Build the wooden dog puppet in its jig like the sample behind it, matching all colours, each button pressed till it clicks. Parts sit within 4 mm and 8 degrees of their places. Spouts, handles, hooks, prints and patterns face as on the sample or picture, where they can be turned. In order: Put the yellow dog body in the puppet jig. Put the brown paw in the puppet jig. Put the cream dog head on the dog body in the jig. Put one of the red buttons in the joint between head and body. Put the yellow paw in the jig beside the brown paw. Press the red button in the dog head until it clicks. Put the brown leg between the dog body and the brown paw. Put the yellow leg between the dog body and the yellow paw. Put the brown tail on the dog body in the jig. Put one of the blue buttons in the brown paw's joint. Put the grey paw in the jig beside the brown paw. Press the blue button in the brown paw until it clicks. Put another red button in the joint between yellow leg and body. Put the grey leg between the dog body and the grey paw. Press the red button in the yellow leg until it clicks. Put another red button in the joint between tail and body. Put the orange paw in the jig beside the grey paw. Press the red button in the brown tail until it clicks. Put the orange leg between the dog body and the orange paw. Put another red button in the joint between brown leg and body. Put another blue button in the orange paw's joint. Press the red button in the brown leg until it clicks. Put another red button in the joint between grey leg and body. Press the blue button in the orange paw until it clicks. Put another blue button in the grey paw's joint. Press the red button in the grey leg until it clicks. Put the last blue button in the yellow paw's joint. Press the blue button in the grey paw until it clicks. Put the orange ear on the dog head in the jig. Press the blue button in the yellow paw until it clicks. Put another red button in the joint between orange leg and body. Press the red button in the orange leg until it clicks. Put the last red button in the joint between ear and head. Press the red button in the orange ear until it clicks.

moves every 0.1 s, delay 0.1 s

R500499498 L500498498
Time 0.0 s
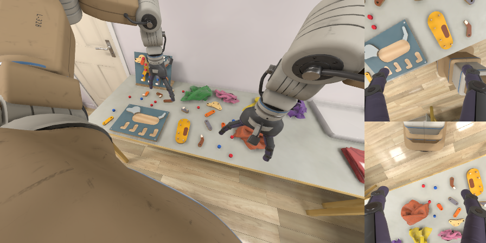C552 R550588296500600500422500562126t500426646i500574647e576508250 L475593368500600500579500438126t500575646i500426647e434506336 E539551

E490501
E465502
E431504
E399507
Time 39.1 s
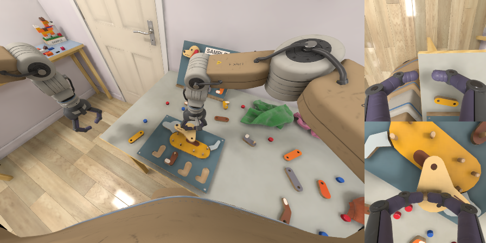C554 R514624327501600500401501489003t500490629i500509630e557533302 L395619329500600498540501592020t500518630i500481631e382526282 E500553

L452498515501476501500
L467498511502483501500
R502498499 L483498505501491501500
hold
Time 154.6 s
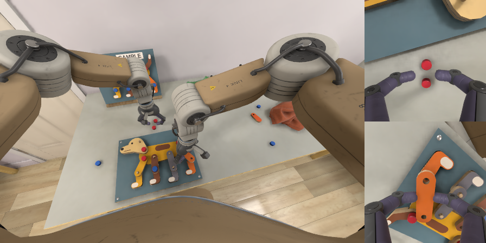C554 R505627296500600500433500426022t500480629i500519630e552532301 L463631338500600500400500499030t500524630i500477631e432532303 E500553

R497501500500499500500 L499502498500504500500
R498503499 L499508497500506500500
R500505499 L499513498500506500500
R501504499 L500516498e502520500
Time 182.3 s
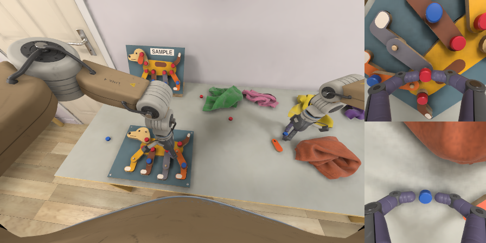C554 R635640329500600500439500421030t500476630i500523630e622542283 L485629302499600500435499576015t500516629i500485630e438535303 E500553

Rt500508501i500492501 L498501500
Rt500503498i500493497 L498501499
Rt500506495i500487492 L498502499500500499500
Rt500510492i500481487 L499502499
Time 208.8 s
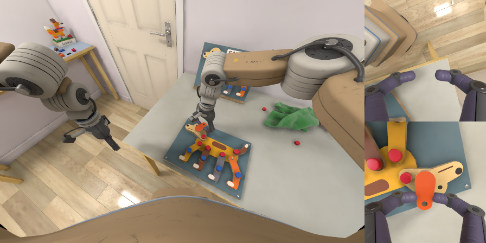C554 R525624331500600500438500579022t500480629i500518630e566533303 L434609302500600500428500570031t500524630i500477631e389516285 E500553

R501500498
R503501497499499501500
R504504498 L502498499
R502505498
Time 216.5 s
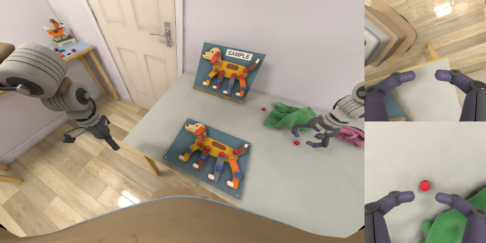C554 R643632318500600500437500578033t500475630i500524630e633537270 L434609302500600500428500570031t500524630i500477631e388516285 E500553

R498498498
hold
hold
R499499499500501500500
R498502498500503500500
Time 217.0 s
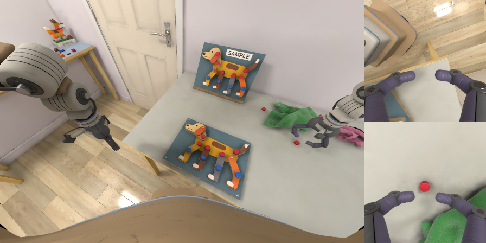C554 R643632318500600500437500578033t500475630i500524630e633537270 L434609302500600500428500570031t500524630i500477631e388516285 E500553

R498507497500504500500
R498512497500504500500
R498515497500503500500
R498515498
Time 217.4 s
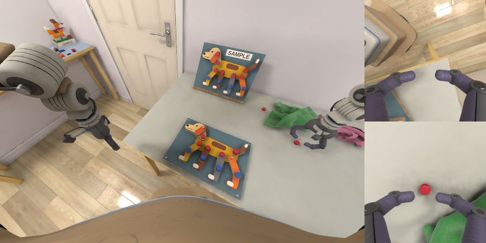C554 R643635317500600500440500580033t500475630i500524630e633539270 L434609302500600500428500570031t500524630i500477631e388516285 E500553

R499511499
R500505499
R499501499
hold
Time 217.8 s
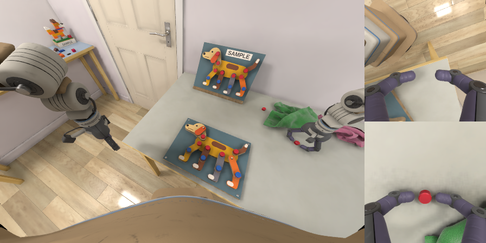C554 R643640317500600500442500581033t500475630i500524630e632541271 L434609302500600500428500570031t500524630i500477631e388516285 E500553

hold
Rt500511500i500490500
R500499499t500512500i500489500
Rt500511500i500489500
Rt500500498i500495497
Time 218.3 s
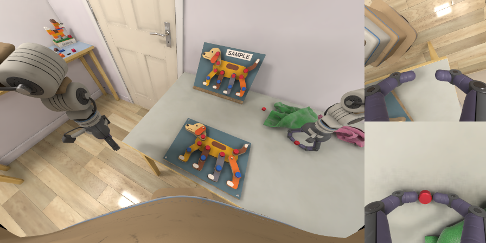C554 R643640317500600500442500581019t500483630i500518630e632541271 L434609302500600500428500570031t500524630i500477631e388517285 E500553

Rt500504495i500487492
Rt500509492i500481487
Rt500510494i500484490
Rt500511495i500484492
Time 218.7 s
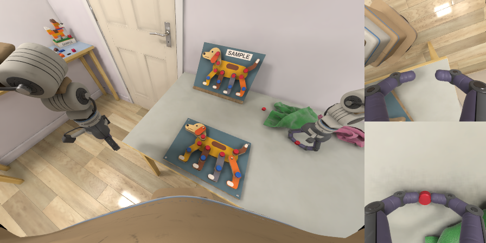C554 R643641317500600500442500581015t500483628i500515628e632542271 L434609302500600500428500570031t500524630i500477631e388516285 E500553

Rt500507498i500489496
Rt500505499i500493498
R499497499i500492497
R497491499500499500500
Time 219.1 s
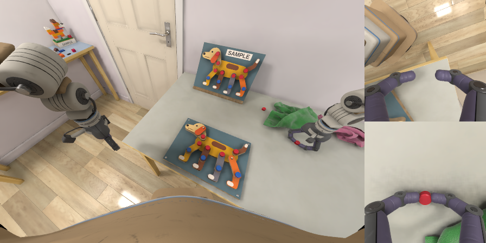C554 R643640317500600500442500581015t500484629i500515629e632542271 L434609302500600500428500570031t500524630i500477631e388516285 E500553

R493483498500498500500
R479470494500493500500
R465462490500488500500
R450469486500482500500t500506497i500491495
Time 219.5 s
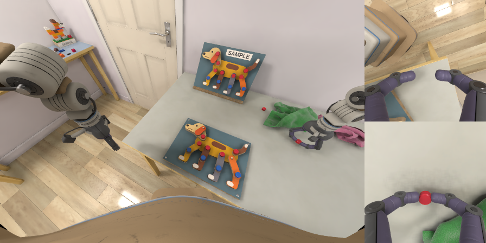C554 R639634316500600500438500579016t500483629i500516630e634538268 L433609302500600500428500570031t500524630i500477631e388516285 E500553

R440482484500478500500t500507496i500488494
R435493483499476500500t500509496i500486493e496494507
R434497483499476500500t500510495i500484491e491494516
R434499483499476501500t500511494i500483490e487495522
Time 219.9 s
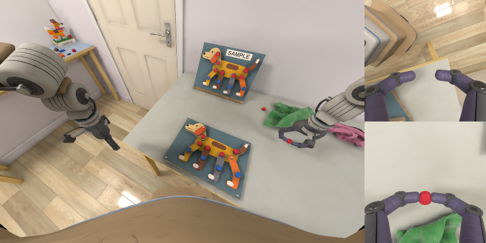C554 R617626311501600501418500558015t500484629i500515630e636534265 L434609302500600500428500570031t500524630i500477631e388517285 E500553

R433499482499476501500t500512493i500481488
R433499482499476501500
R433499482499476501500t500513494i500480489
R434499482499476501500
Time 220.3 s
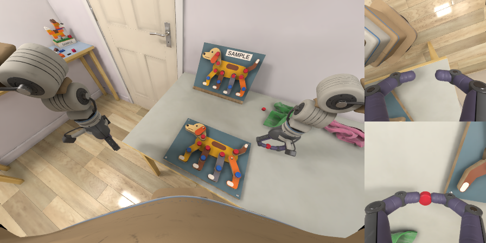C554 R591626304501600501404501527014t500485629i500515629e629533276 L434609302500600500428500570031t500524630i500477631e388517285 E500553

R435499483500476501500e455499540
R440499484500478501500e452499536
R448499486500481500500t500511494i500482490e453499531
R466499490499487500500t500509495i500484492
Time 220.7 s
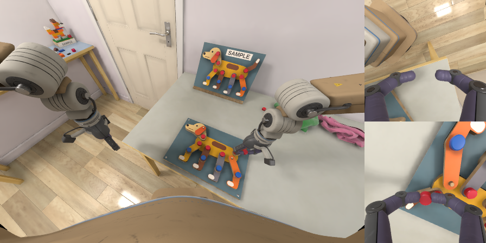C554 R565625297500600501400500494014t500485629i500515629e611532292 L434608302500600500428500570031t500524630i500477631e388516285 E500553

R481499494500493501500t500506497i500490496
R493501496t500505497i500491496
R498499498500499501500
Ri500490495
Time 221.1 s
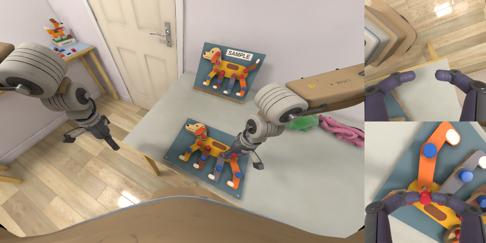C554 R555626294500600501402500481015t500484630i500515630e601532297 L434609302500600500428500570031t500524630i500477631e389516285 E500553

hold
R501499500
hold
R501500499
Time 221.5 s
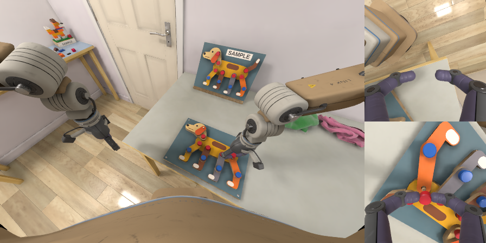C554 R555626295500600500402500481015t500484629i500515630e602532297 L434609302500600500428500570031t500524630i500477631e389516285 E500553

R502501498
R502503498
R502506498
R501507498
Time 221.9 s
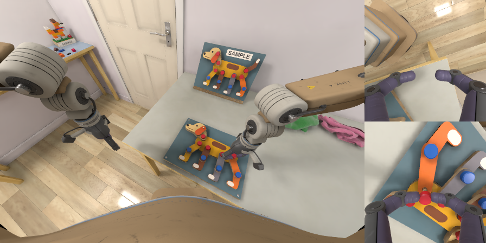C554 R555627294500600500402500481015t500484629i500515630e602533297 L434609302500600500428500570031t500524630i500477631e389516285 E500553

R501505498
R500502499
hold
hold
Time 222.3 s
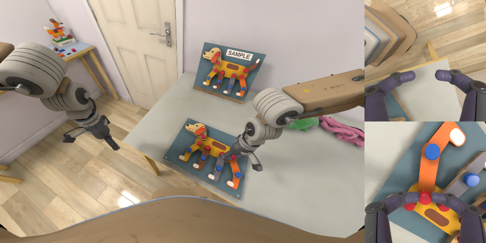C554 R556630294500600500402500481015t500484629i500515630e602535297 L434609302500600500428500570031t500524630i500477631e388516285 E500553

R500499499
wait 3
R502499499
hold
hold
R500499498
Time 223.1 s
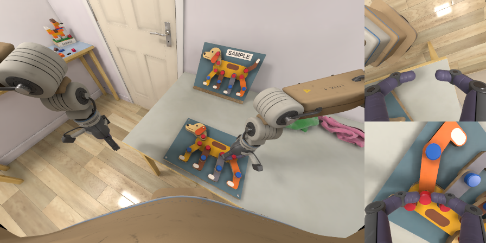C554 R556630294500600500402500481015t500484629i500515630e603535297 L434609302500600500428500570031t500524630i500477631e389516285 E500553

hold
hold
R499500499
R498500498
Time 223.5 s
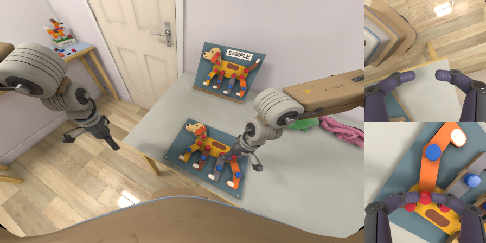C554 R556630294500600500402500481015t500484629i500515630e603535297 L434609302500600500428500570031t500524630i500477631e389516285 E500553

R499501498
R500501498
R500502499
R500502499
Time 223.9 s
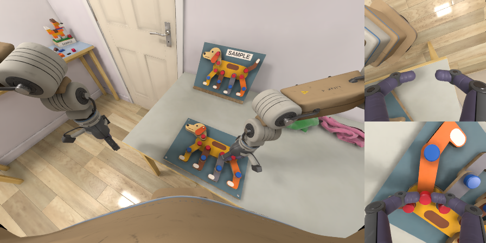C554 R555631294500600500402500481015t500484629i500515630e602536297 L434609302500600500428500570031t500524630i500477631e389516285 E500553

R500502499
R500502499
hold
hold
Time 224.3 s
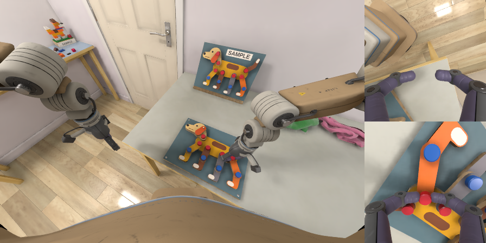C554 R555632294500600500402500481015t500484629i500515630e602537297 L434609302500600500428500570031t500524630i500477631e389516285 E500553

hold
R501499499t500503499i500495498
Rt500501500i500499500
Rt500498500i500502500
R500499499t500495500i500504500
Rt500492501i500507499
Rt500494500i500507500
Rt500497500i500504500
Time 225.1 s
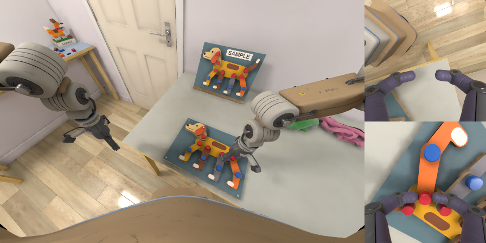C554 R555632294500600500402500481024t500479630i500519630e602537297 L434609302500600500428500570031t500524630i500477631e389516285 E500553

hold
hold
R500498499
hold
R500497499
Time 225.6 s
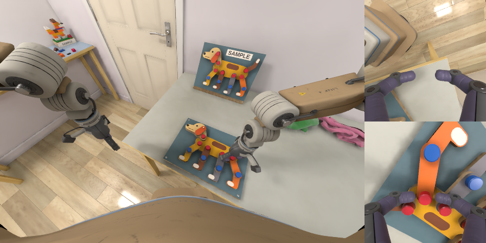C554 R555632294500600500402500481031t500476630i500523630e602537297 L434609302500600500428500570031t500524630i500477631e389516285 E500553

R501494499
R501489499
R505488500
R510491502
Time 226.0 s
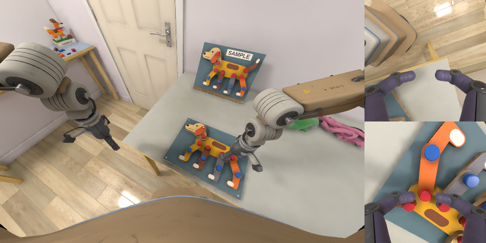C554 R556629294500600500402500481031t500476630i500523630e602536297 L434609302500600500428500570031t500524630i500477631e389516285 E500553

R513496503
R512500502
R508504501
R503509500
